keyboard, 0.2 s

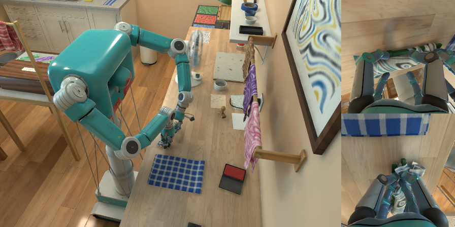R -22 1066 899, 0 100 0, -54 0 84, 2, tips 0 -7 124, 9 0 125, 0 8 124, -9 0 126. L 4 1068 1003, -36 90 -26, 51 -4 -86, 60, tips 0 36 123, 32 0 122, 0 -37 124, -37 0 124. Base. Camera 2011, 0 69 73, 100 1 0

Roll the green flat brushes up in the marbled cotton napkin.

R> x2 L> d6 w1 x1 index 1 0 0
